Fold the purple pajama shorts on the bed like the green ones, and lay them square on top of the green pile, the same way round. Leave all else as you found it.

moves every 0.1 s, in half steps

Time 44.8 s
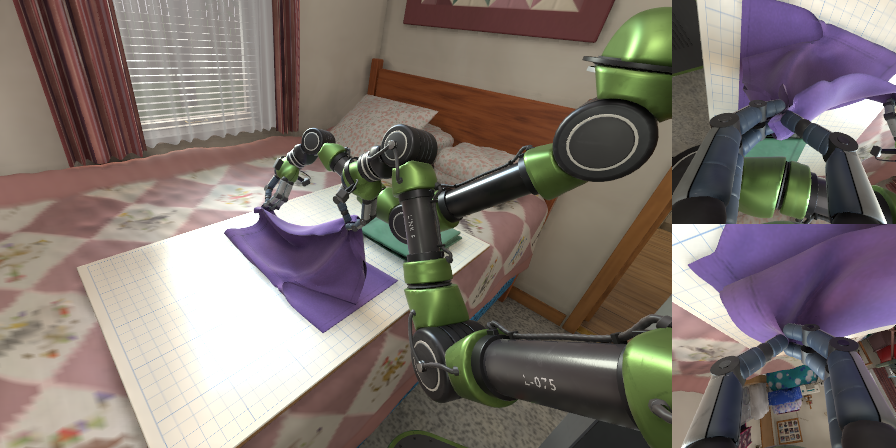C532 R457621461458580457559487420000t500496640i512508644m488506644e554598417 L513597407490598518422482559000t500505640i512493644m488492644e551604325

hold
hold
L501498498
hold
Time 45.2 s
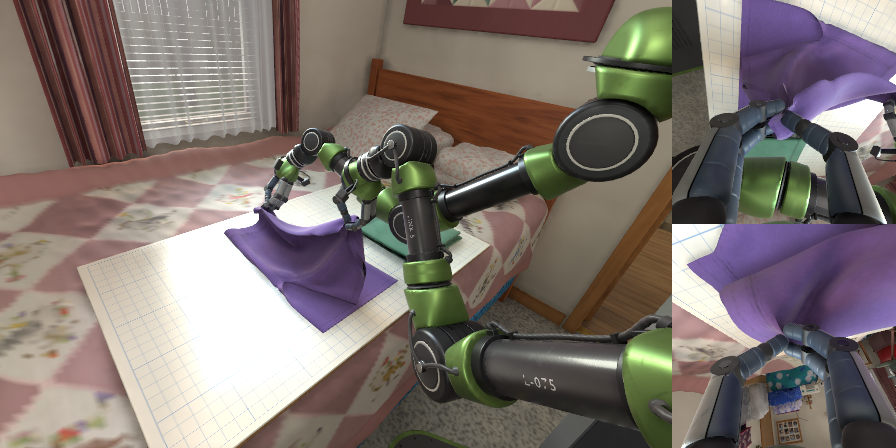C532 R456621461458580457559487420000t500496640i512508644m488506644e553598416 L512597407491598518421482559000t500505640i512493644m488492644e551604325

hold
hold
R496498493 L495498491499500502500
R488496487499500502500 L487496485497500503500
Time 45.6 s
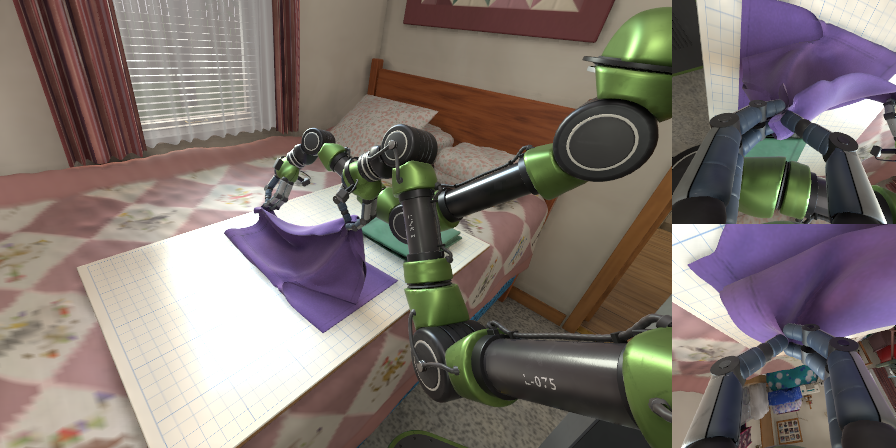C532 R456621461458580457559487420000t500496640i512508644m488506644e553598416 L512597407490598518422481559000t500505640i512493644m488492644e551604325

R479496479 L478496475493498506500
R472496475497500503500 L473496470491498507500
R468496469497500503500 L469496465490498507500
R466496468495500505500 L467496464490498507500
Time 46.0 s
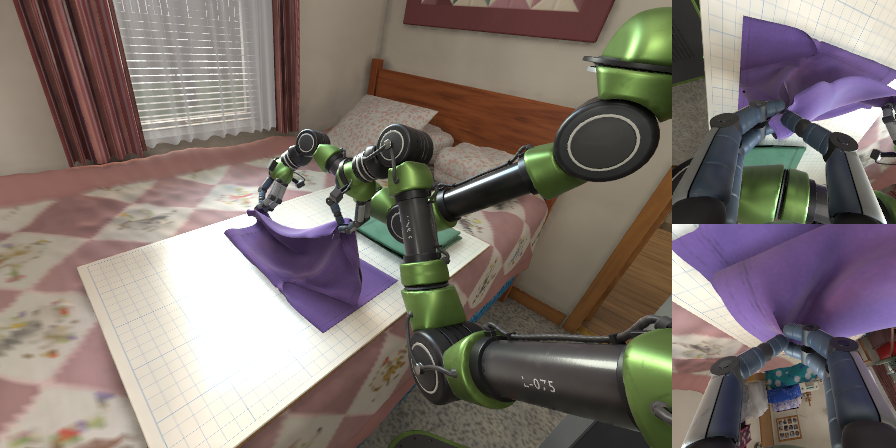C532 R452621457457579455559487420000t500496640i512508644m488506644e551597415 L508597403486598513422482559000t500505640i512493644m488492644e549604325

R464494467495500505500 L465496464490498509500
R464494469495500505500 L465496464490496509500
R465496466497500505500 L465496464488498510500
R466496468497502505500 L465496464488498510500
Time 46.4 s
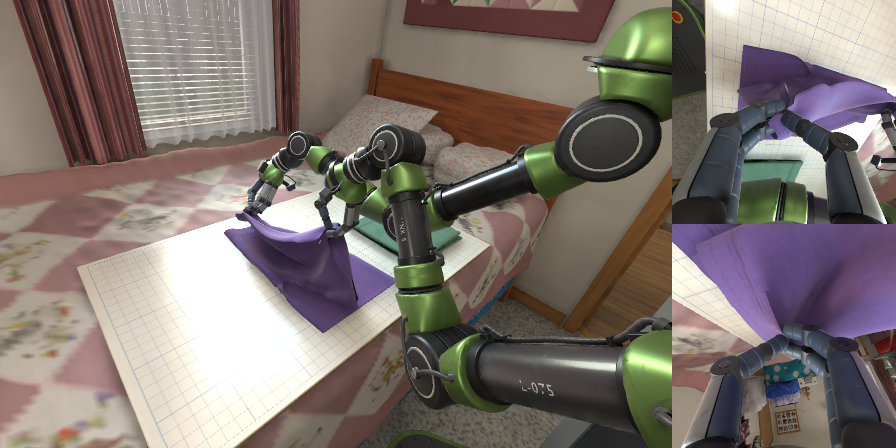C532 R445621451455576453560487421000t500496640i512508644m488506644e549596414 L501597396481598506422481559000t500505640i512493644m488492644e548604324

R466496468495502505500 L464496462488498510500
R464496469 L467496464490496509500
R466496468495500504500 L467496464490496509500
R467494470497500505500t500521487 L467496466490498509500
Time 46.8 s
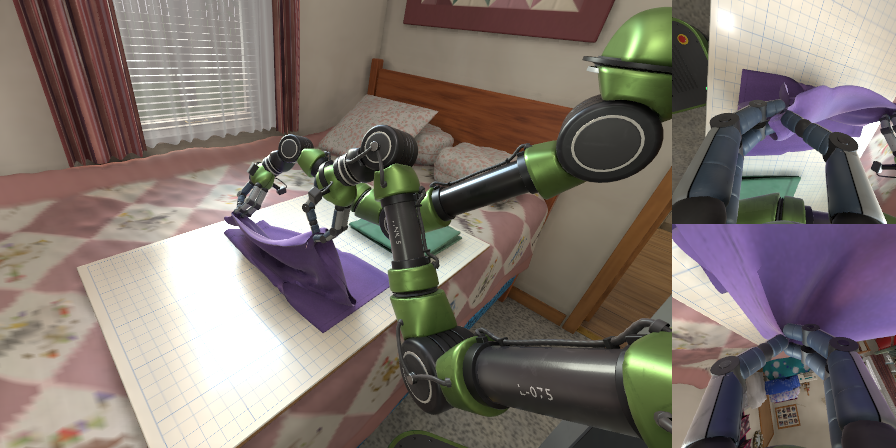C532 R439621447453574452559486421000t500496640i512508644m488506644e546594412 L495596391477597500422481559000t500505640i512493644m488492644e546605322

R473496472 L473496470491498507500
R479496479499500502500 L481496478493498506500
L490498486
R496496493 L496498493
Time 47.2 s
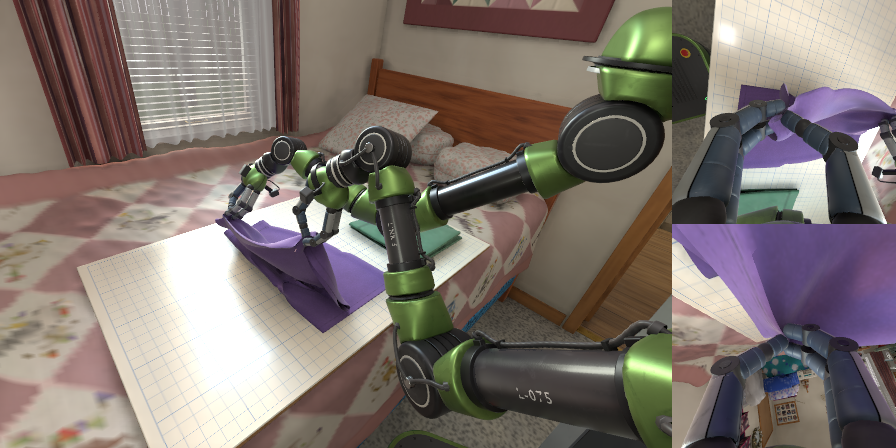C532 R434620442452572451560486421000t500496640i512508644m488506644e544593411 L490596386472596495422481559000t500505640i512493644m488492644e545605321

L499498496
hold
R501498498
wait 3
R499490496 L498490494502500499500
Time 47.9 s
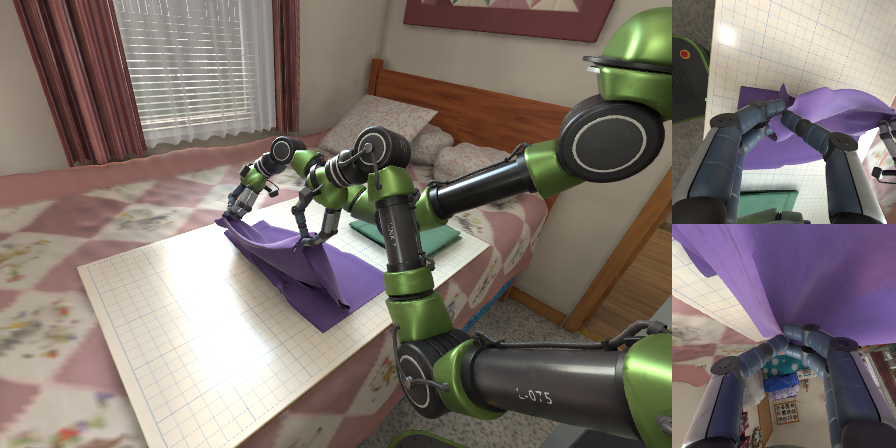C532 R434620442452572450560486421000t500496640i512508644m488507644e544593411 L490596386472596494422481559000t500505640i512493644m488492644e545605321

R496480495 L496482493506500498500
R491470492 L491470490510500499500
R489464491 L488464489514500498500
R487460491498500501500 L488460487514498498500
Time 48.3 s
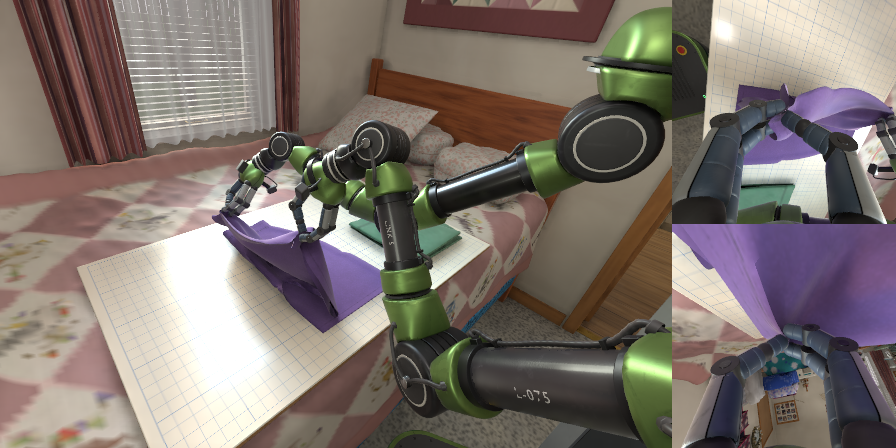C532 R432616441452572451560486421000t500496640i512508644m488506644e542592411 L488592385473596499422478558000t500505640i512493644m488492644e543605321

R487460491 L488458487514498498500
R487458491 L488458487514498498500
R488458489 L488460487516498498500
R488458489 L488460487516498498500
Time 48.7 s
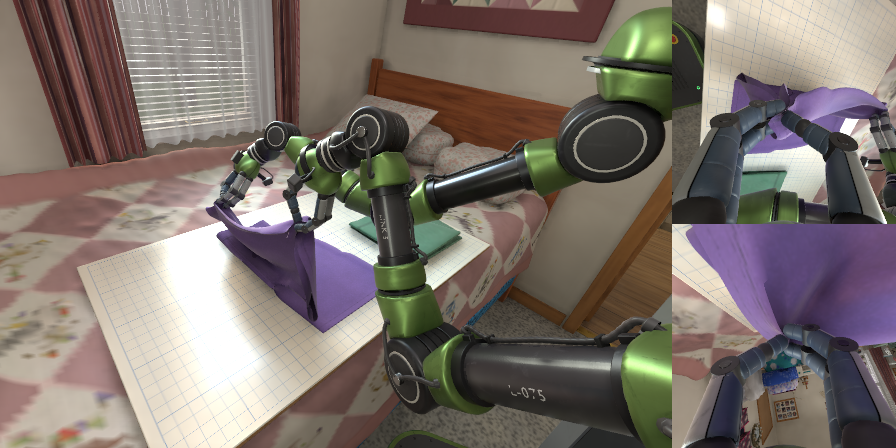C532 R430609440451572450560485421000t500496640i512508644m488506644e540589411 L486585383474596507421475555000t500505640i512493644m488492644e540603322

R488460489 L488460487514500498500
R489464491 L491464490512500499500
R491474492 L493472490510500499500
R496482495 L496482493
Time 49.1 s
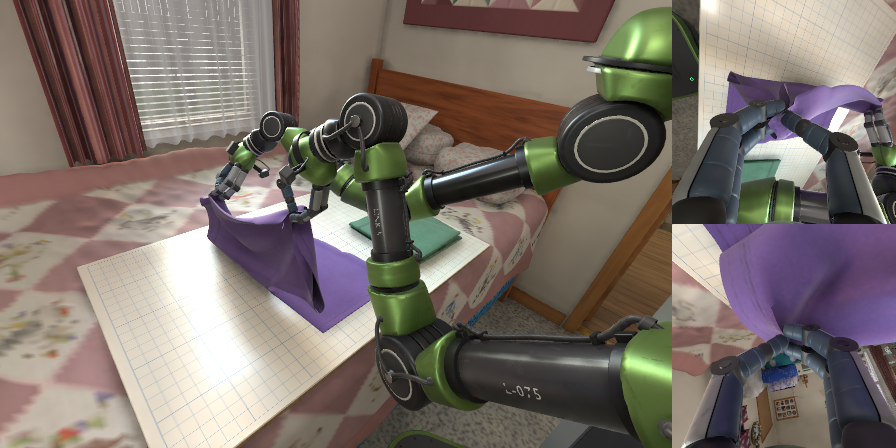C532 R428603439451572450560485421000t500496640i512508644m488506644e537586412 L484579382475596515420471553000t500505640i512493644m488492644e537602322

hold
hold
hold
hold
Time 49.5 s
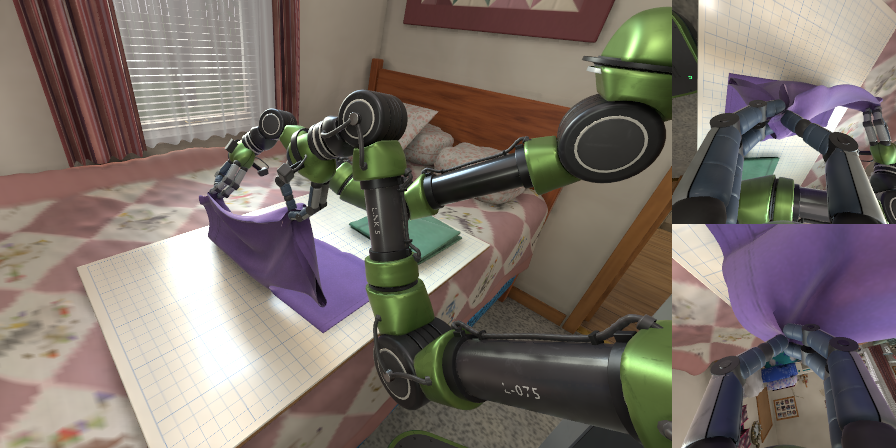C532 R427602439451572450560485421000t500496640i512508644m488506644e537585412 L484578382475596516420471552000t500505640i512493644m488492644e536601322

hold
hold
hold
hold
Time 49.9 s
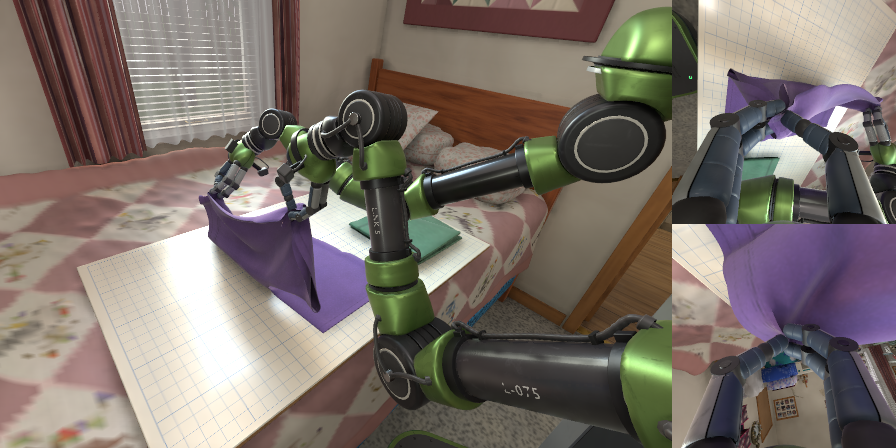C532 R427603439451572450560485421000t500496640i512508644m488506644e537585412 L484578382475596516420471552000t500505640i512493644m488492644e536601322

hold
hold
hold
hold
